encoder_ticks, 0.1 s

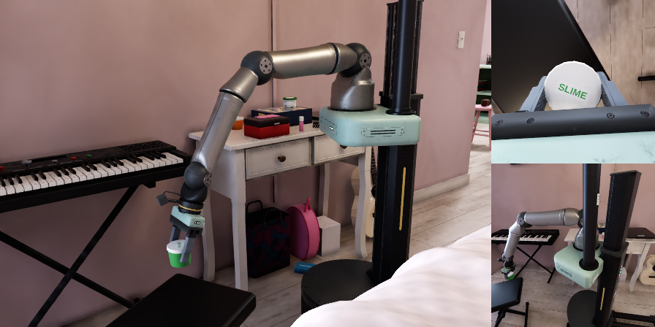R joints -25 85 8 62 -27 14 20, 633 340 584, 29 16 -94, 50 -87 0, 66. Torso joints 532. Base. Camera 523 1458 1132, -7 -96 -26, -100 8 -3
1758,3020,2139,2754,1738,2211,2277,66,532,0,0,2048

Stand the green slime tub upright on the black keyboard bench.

1748,3113,2164,2623,1738,2249,2250,56,532,0,0,2048
